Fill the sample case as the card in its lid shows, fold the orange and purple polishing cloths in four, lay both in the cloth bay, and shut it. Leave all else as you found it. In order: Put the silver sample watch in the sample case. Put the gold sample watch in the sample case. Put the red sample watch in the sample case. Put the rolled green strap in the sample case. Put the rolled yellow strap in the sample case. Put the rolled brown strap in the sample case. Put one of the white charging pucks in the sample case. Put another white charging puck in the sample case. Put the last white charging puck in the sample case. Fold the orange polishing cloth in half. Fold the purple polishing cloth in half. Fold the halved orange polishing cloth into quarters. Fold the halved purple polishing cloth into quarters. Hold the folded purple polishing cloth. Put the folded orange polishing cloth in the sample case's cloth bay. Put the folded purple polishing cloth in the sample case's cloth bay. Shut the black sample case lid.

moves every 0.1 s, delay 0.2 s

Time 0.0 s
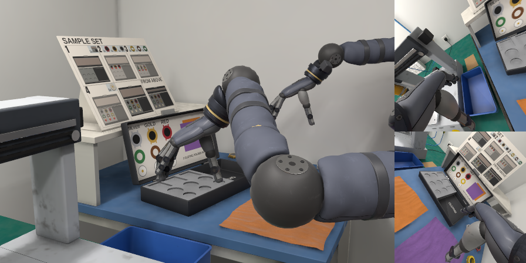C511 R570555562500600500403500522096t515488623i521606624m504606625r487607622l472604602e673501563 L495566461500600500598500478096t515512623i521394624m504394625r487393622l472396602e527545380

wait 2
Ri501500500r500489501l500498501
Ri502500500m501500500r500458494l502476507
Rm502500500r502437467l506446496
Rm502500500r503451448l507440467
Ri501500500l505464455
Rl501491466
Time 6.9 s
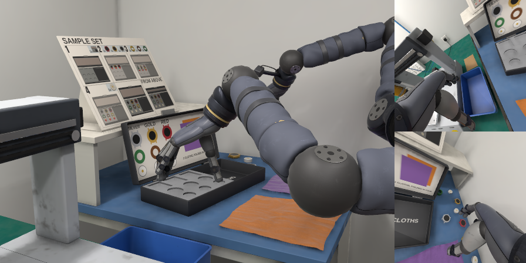C511 R555559589500600501462499593083t515498625i524596626m506596625r490540566l478539559e643490559 L495566462500600500597500477096t515512623i521394624m504394625r487393622l472396602e540543382

R497513508500489500500t500510501i500494501m500494500r500500498l500500498e509525516
R496513508500487500500t500498500i500502500m500499500r500500501l500500501e507521513
R496514509500485500500t500505500i500499500m500495500r500500499l500500499
R496515510500485500500t500495499i500501499m500502500r500500502l500500501
R495516511500484500500t500497499m500501500r500500501
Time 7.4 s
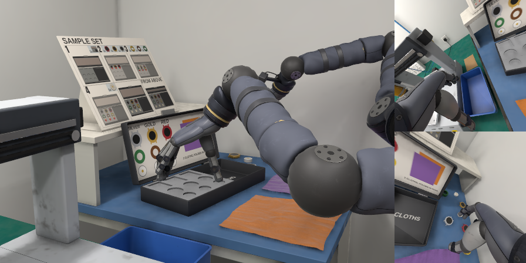C511 R554566593500600500444500583072t515505626i524594626m506591625r490540565l479539559e647501566 L495566462500600500597500477096t515512623i521394624m504394625r487393622l472396602e540543382

R495517511501483500500t500496499i500501499m500501500
R495518512501483500500t500504500i500499500m500495500r500500499
R495517512500483500500t500501500i500497500m500499500r500500501
R495517512500482500500t500507500i500496500m500497499r500500499
R495518511500482501500t500514499i500492500m500494499r500500497l501500498
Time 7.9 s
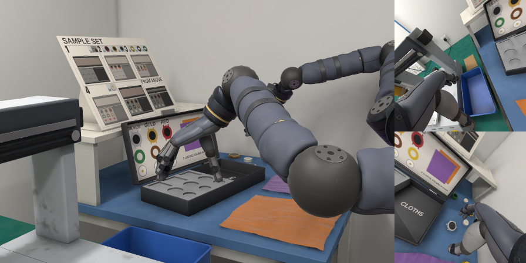C511 R551575599500600500421500562071t515504625i524593625m506589625r490540565l478539559e647509570 L495566462500600500597500477096t515512623i521394624m504394625r487393622l472396602e540543382

R496518511500483500500t500500499i500499500m500499500r500500501l501500500
R496517512500483500500t500495500i501500500r500500502l500500501
R496516511500483500500t500494500i500501500r500500502
R496516510501484500500i500499500
R496515510501485500500t500501500i499500500
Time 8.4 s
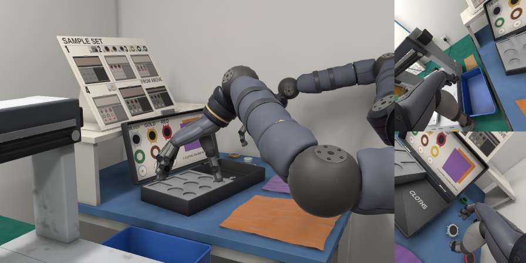C511 R548584605500600499406500534065t515507624i524588626m506587625r490540566l479539559e645520575 L495566462500600500597500477096t515512623i521394624m504394625r487393622l472396602e540543382

R496513509501486500500i500498500m500499500
R496512508500487500500i500501500m501500500
R497511507500489500500t500506500i500498500m500498500r500500499l501500499
R498509506500491500500t500501500r499500500l501500500
R499505503t500499500r499500500
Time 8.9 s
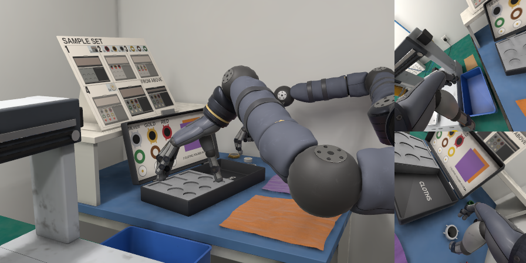C511 R546592610500600500400500508064t515508624i524587626m506587625r490540566l478539560e641529579 L495566462500600500597500477096t515512623i521394624m504394625r487393622l472396602e540543382

Rr500500501
hold
hold
hold
R500503500r500500499
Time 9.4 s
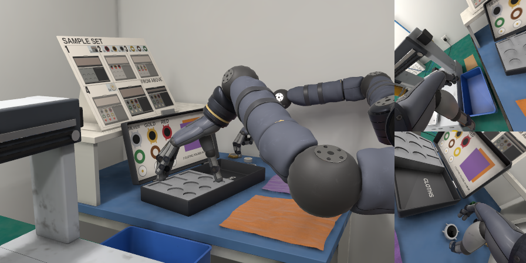C511 R546593611500600500400500503062t515508624i523585626m506585625r490540567l479539560e640530579 L495566462500600500597500477096t515512623i521394624m504394625r487393622l472396602e540543382

R500508500t500501500
R500511500t500506500i500498500m500497500l500500499
R500513500t500502500m500498500l499500500
R500514500t500506500i500497500m500497500l500500499
R500513499t500499500i501500500m501500500l500500501
